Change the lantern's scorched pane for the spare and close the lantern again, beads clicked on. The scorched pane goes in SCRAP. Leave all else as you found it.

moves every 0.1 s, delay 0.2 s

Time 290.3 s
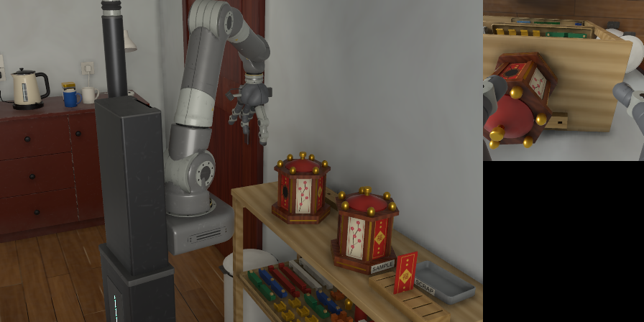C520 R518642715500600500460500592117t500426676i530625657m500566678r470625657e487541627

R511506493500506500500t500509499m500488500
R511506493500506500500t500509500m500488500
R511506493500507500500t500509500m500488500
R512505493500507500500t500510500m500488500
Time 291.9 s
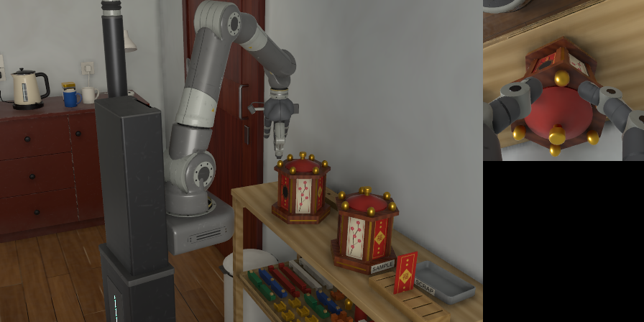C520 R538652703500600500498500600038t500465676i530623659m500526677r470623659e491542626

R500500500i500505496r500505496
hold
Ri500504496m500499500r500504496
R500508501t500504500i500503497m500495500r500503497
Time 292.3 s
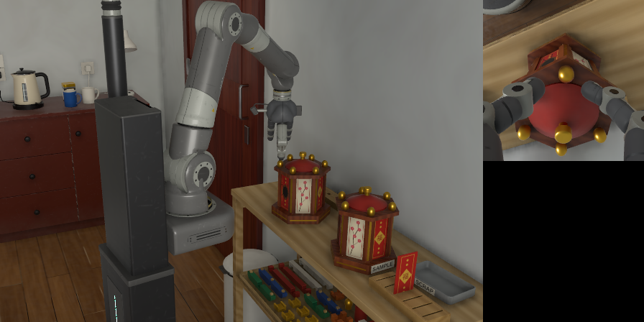C520 R540653702500600500502500600039t500467675i530620661m500530678r470620661e492542626

R500519503
R500522503t500504500m500495500
R500517501t500504500m500495500
R500509499t500504500m500495500
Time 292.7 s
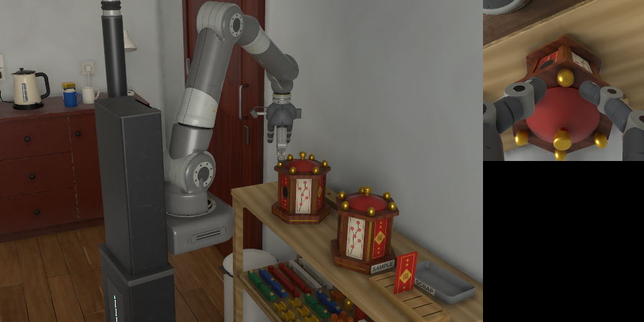C520 R540657702500600500502500600034t500470675i530621660m500527678r470621660e493543628

R500503499t500504500m500495500
Rt500504500m500495500
Rt500504501m500495500
R500500500t500504501m500495500
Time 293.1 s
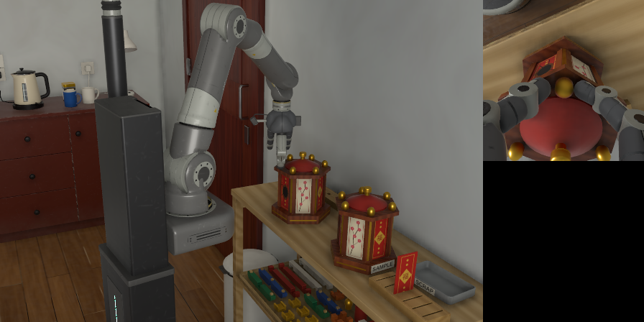C520 R540662703500600500502500600024t500474675i530621660m500521678r470621660e495544630

Rt500504500m500500499
Rt500505498i500502498m500490496r500502498
Rt500513494i500499500m500476489r500499500
R500499499502500500500t500521490i500496504m500464482r500496504
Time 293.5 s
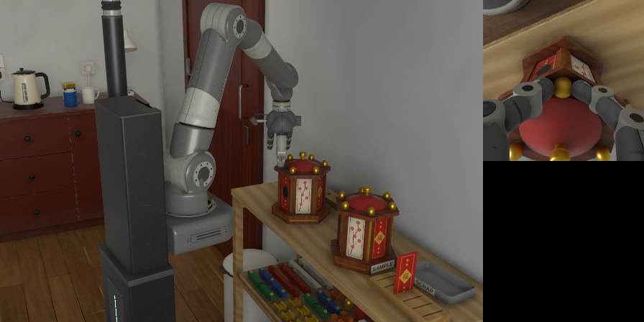C520 R540662703500600500502500600018t500478676i530621660m500519679r470621660e495544630

R500498499506500500500t500522490i500494505m500464481r500494505
R500496498508500500500t500523490i500494504m500464481r500494504
R500495498508500500500t500522490i500494505r500494505
R500496499503500500500i500494504r500494504
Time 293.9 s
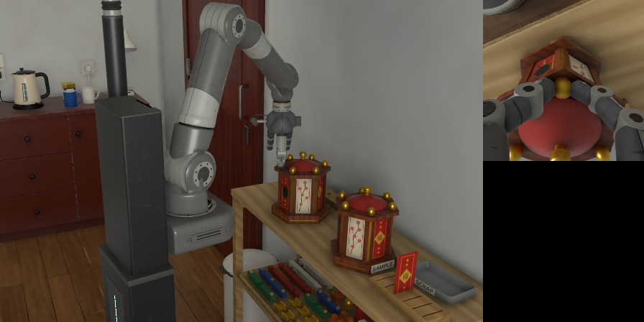C520 R540662703500600504502496600014t500479675i530616664m500517677r470616664e494543628

R500495501497500500500i500493504r500493504
R500495502495500500500
Ri500494503r500494503
Ri500494503r500494503
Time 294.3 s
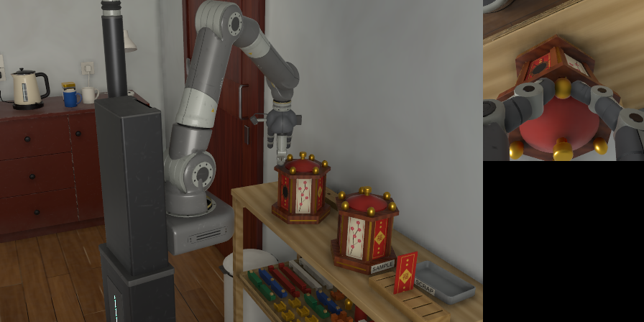C520 R540660702500600509502491600014t500479675i530608670m500517677r470608670e492542625

Ri500494503r500494503
Ri500494503r500494503
R498496509500502500500t500518493i500495502m500471486r500495502
R495491522499504500500t500514494i500496502m500475489r500496502
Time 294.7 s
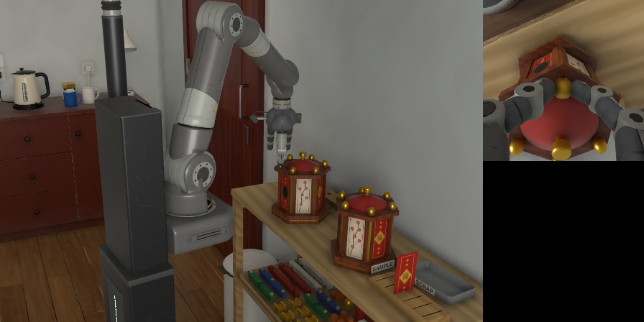C520 R540659702500600506502494600014t500479675i530601673m500517677r470601673e493542626

R491496536499504500500t500512495i500497501m500479491r500497501
R489509546499505500500t500510497m500481493
R489522548499506500500t500509497m500483494
R490531543499506500500m500485494
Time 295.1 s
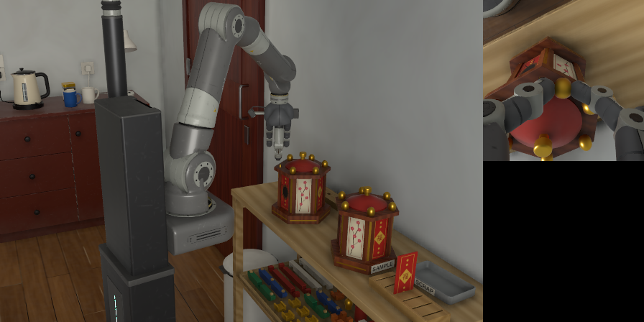C520 R538657709500600505506495600015t500479675i530595676m500517678r470595676e494544631

R492539535499506500500t500508497m500486494
R494546526499506500500m500486495
R496552518500506500500m500487495
R497554512500507500500
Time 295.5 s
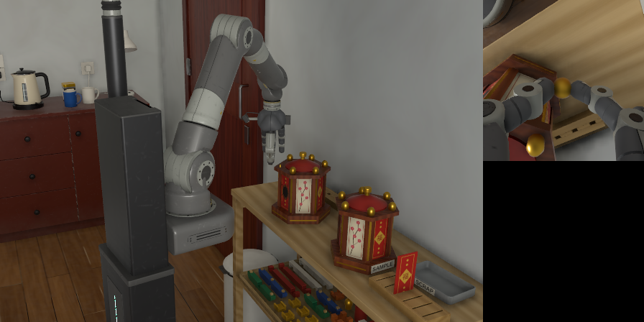C520 R533670730500600502516498599015t500478675i530594676m500517678r470594676e501554648

R499552507500506500500t500507497
R500547503500505500500t500507498
R501535500500504499500m500488496
R501522499
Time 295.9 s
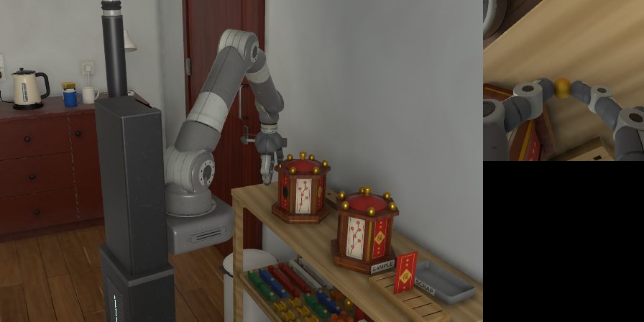C520 R532691736500600500524500597016t500478675i530594676m500517678r470594676e505565662

R500511500501500500500
R500505500
hold
hold
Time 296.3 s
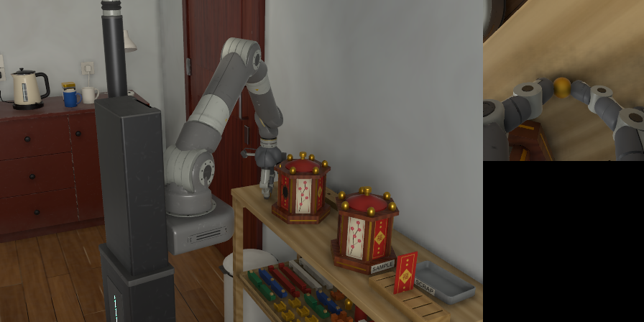C520 R532704737500600499529501596016t500478676i530594676m500517678r470594676e507571667

Rm500489496
R500501499t500503499m500495498
Rt500499500m500501500
Rt500498500m500502500
R500499500t500497500m500502500
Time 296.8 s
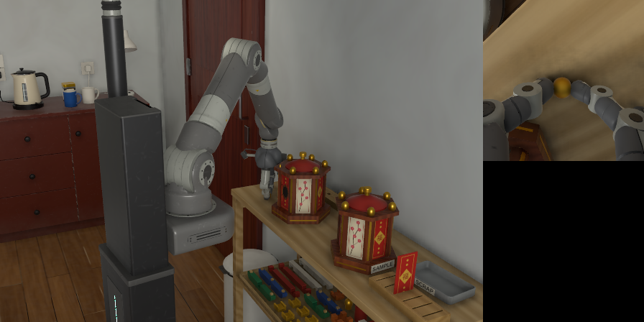C520 R532705737500600500528500596016t500478676i530594676m500517678r470594676e507571667

Rt500496500m500503500
R500497500t500491500i500510495m500510500r500510495
R500489500t500493500i500517491m500511500r500517491
R500479500500501500500i500517491m500508500r500517491
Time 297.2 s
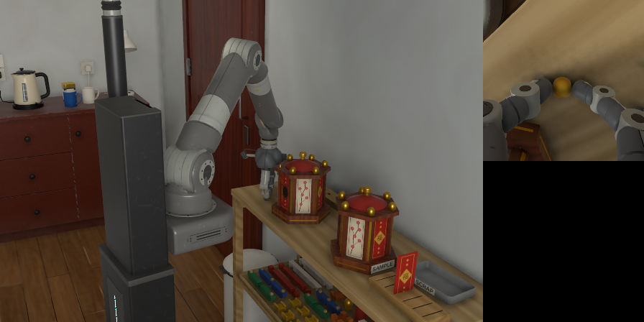C520 R532705737500600500528500596022t500475676i530594676m500520678r470594676e507571667

R500466500500507500500i500516489r500516489
R500457500500513500500t500499500i500514489r500514489
R500451500500516500500i500511491r500511491
R501449499500517500500
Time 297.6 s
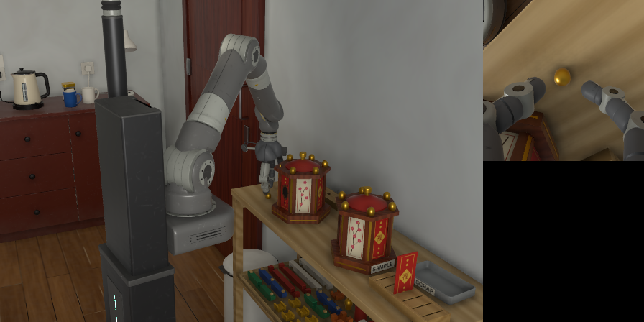C520 R532696737500600500533500594039t500468676i530612667m500530679r470612667e505566663

R503448497499518500500i500504497r500504497
R505449494499518500500
R510451490500518500500
R515455485500517501500
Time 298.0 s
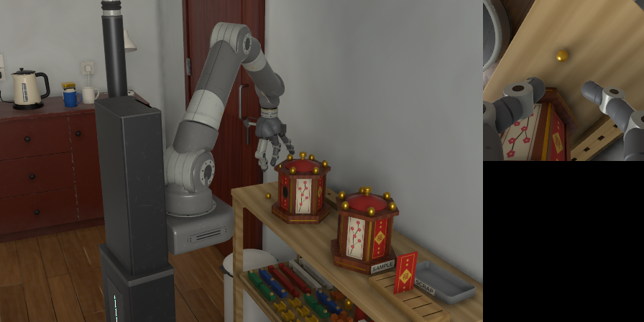C520 R532674736500600500556499583039t500468676i530623658m500530679r470623658e499558656

R524467476499517501500
R531481470499517500500
R530496470499516500500
R524506475499514500500
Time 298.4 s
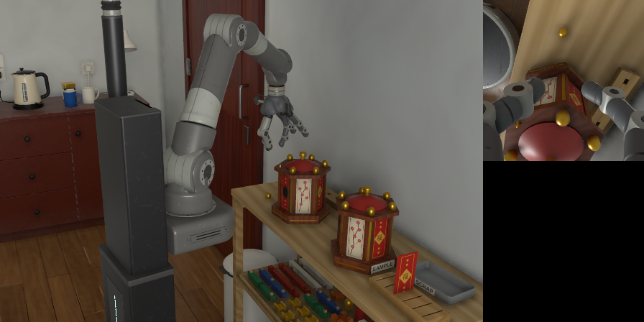C520 R537656731500600501574499567039t500468676i530625657m500530679r470625657e496551647

R514506486500508500500
R505503495
hold
hold
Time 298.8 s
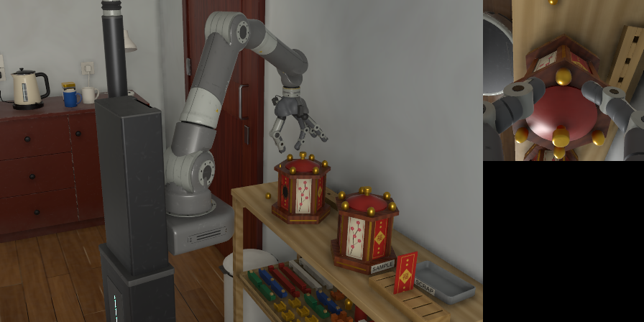C520 R549655719500600500588500548039t500468676i530625657m500530679r470625657e497549643

R499510501t500504500m500495500
R499519501t500505500m500494500
R500518500499500500500t500505500m500494500
R500511500t500505500m500494500
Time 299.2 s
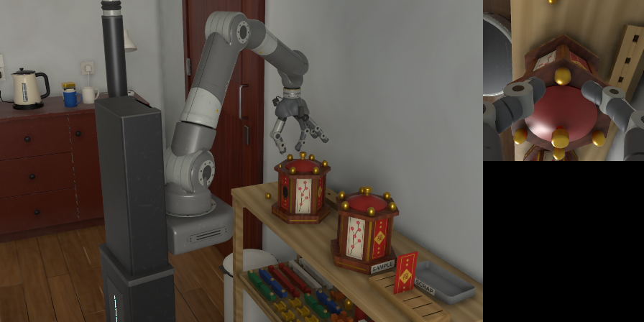C520 R549656719500600500588500548038t500468676i530625657m500530679r470625657e497550643

R500506500t500505500m500494500
Rt500505500m500494499
Rt500505500m500494499
Rt500505500m500494500
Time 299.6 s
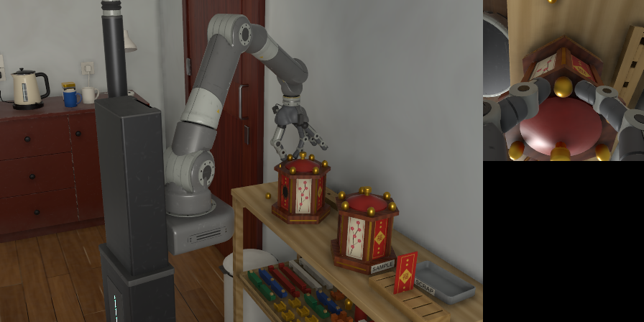C520 R549662719500600499588500548024t500474676i530625657m500522679r470625657e499551645

Rt500501500m500498500
Rt500509497i500496503m500485494r500496503
Rt500517492i500493506m500472486r500493506
Rt500524489i500493506m500464480r500493506
R499498499502500497500i500492506r500492506
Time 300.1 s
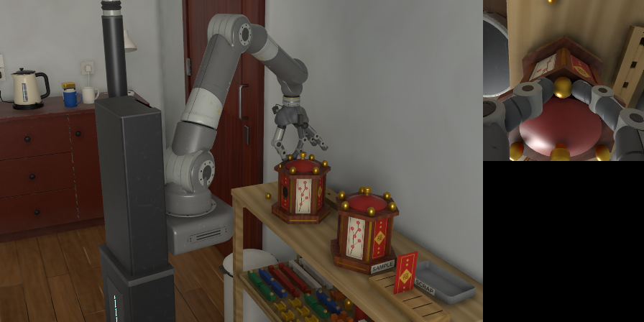C520 R549662719500600500588500548018t500477676i530625657m500519679r470625657e499551645

R498497499504500494500t500524489i500492506r500492506
R498495499504500493500t500523490i500492505m500464481r500492505
R499496499503500494500i500492505r500492505
R500496500501500499500i500492505r500492505
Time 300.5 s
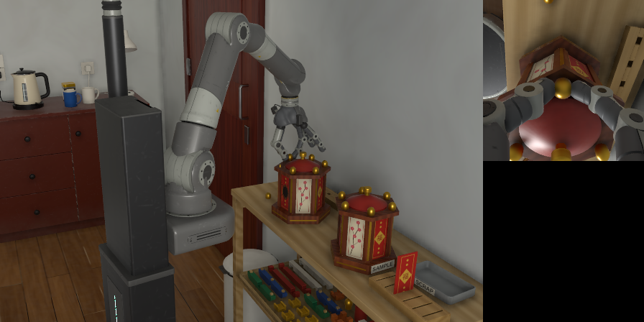C520 R549662719503600501588497548014t500479675i530615664m500517678r470615664e496550643

R501494500498500504500i500492505r500492505
Ri500492505r500492505
Ri500491504r500491504
R499499500
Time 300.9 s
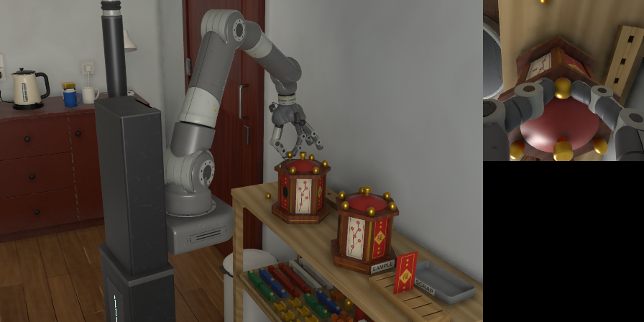C520 R549660719507600504587492548014t500479675i530605671m500517678r470605671e495548642

Ri500495502r500495502
R500500502t500521491m500467483
R500500513t500517494i500498501m500473488r500498501
R498501527t500514495m500477490
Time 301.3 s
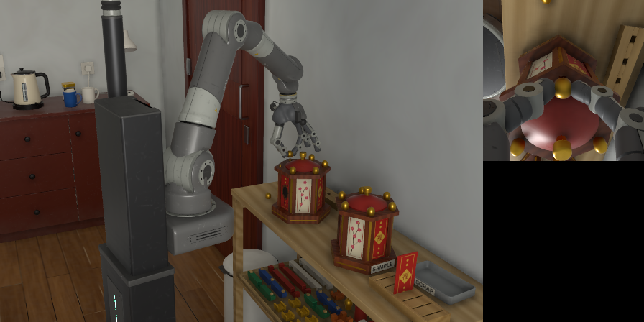C520 R549659719506600503587493548014t500479675i530596675m500517678r470596675e495549642

R497509538499499500500t500512496m500480492
R497518542t500511496m500482493
R498528537500496501500t500510497m500484494
R499536529500492502500t500509497m500485494
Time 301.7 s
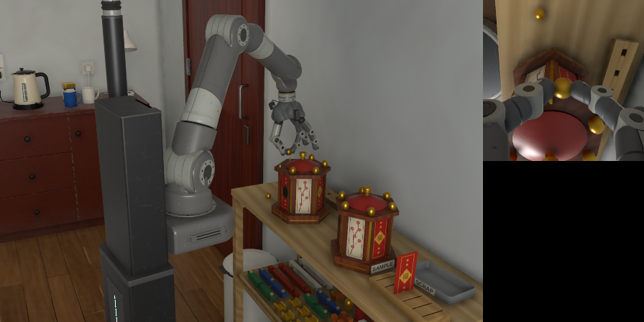C520 R548661729506600502587494549015t500479675i530594676m500517678r470594676e498553650

R500543520500491502500m500486494
R500547514500491501500t500508497m500486495
R500548509500491501500m500487495
R500547505500492502500
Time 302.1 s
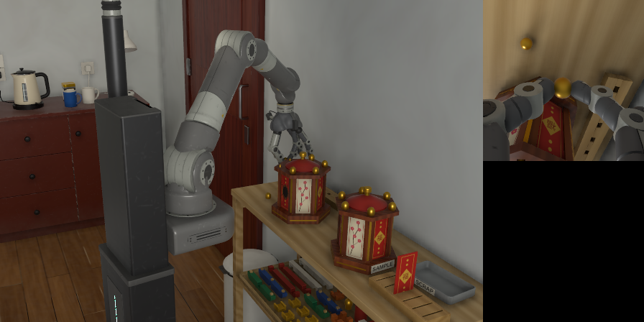C520 R548676743503600501582497557016t500479676i530594676m500517678r470594676e503565663

R500543502500492502500
R500536501500494501500
R500525500500497500500
R500515500m500488495
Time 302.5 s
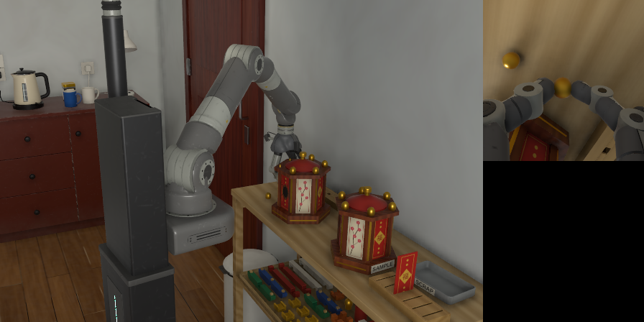C520 R548697746500600500574500567016t500479676i530594676m500518678r470594676e509576670

R500507499
R500504499
hold
hold
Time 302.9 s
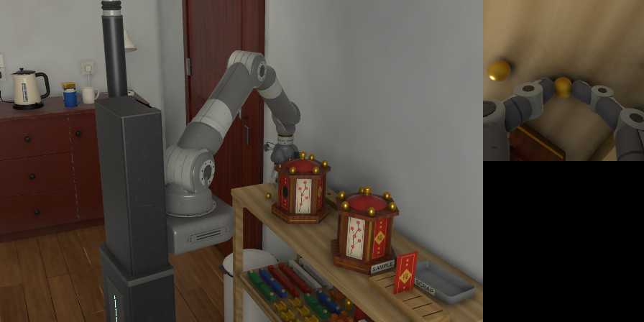C520 R547705746500600500572500569016t500479676i530594676m500518678r470594676e511581673

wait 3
Rt500504499m500494498
R500501500t500499500m500499500
R500500500t500498500m500501500
Rt500497500m500502500
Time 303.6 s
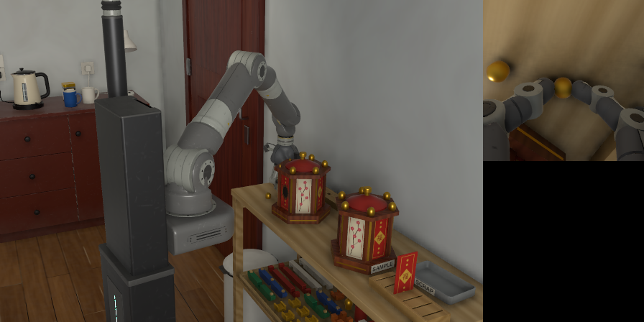C520 R548705746500600500573500569017t500479676i530594676m500518678r470594676e511581673

Rt500497500m500504500
R500497500t500492500i500509496m500509500r500509496
R500489500t500492500i500516491m500510500r500516491
R500479499i500517491r500517491
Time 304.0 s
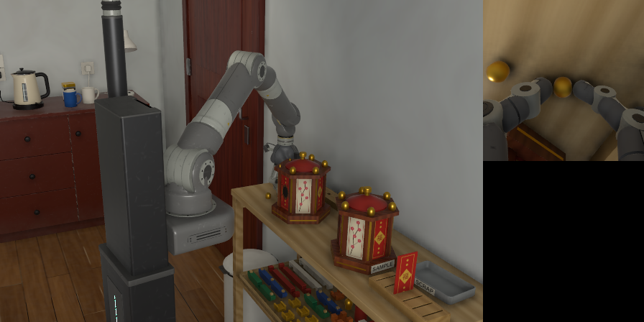C520 R548705746500600500573500569022t500476676i530594676m500521678r470594676e511581673

R501466499i500516490r500516490
R501456499i500513491r500513491
R501450499t500499500i500511491r500511491
R502450497500499500500i500508494r500508494
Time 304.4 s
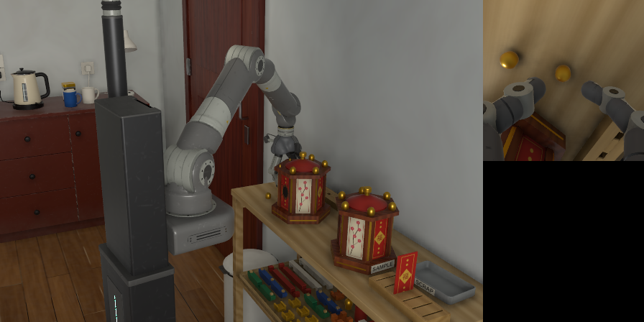C520 R548696746500600500573500569038t500468676i530612667m500530678r470612667e509576670

R504450495499497500500i500505496r500505496
R505450493499494500500
R506451491499489501500
R508453487500485501500
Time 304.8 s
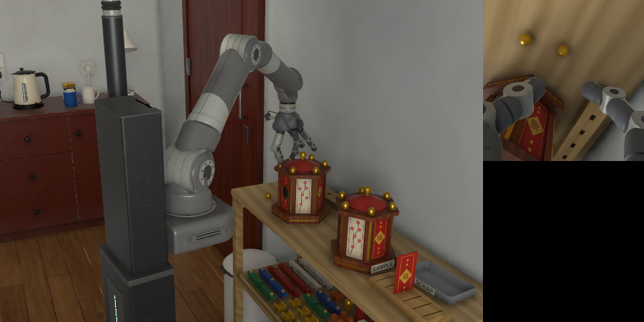C520 R549671744501600500570500571040t500468676i530624657m500531678r470624657e506567663

R514457481500484500500
R517462475499484500500
R522474468499483500500
R526486463499483501500
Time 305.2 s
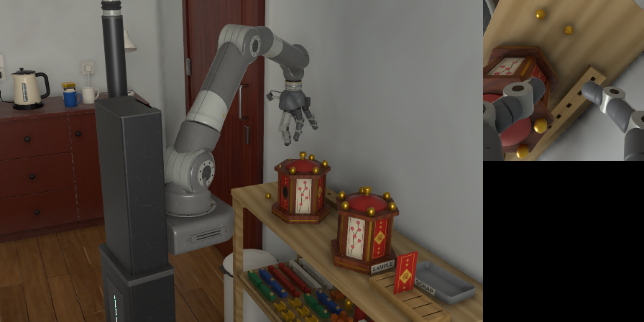C520 R553653739500600501555499583040t500467676i530625657m500531678r470625657e505560655

R528498459499483501500
R528507459500484500500
R527512460500484500500
R527513461499484500500
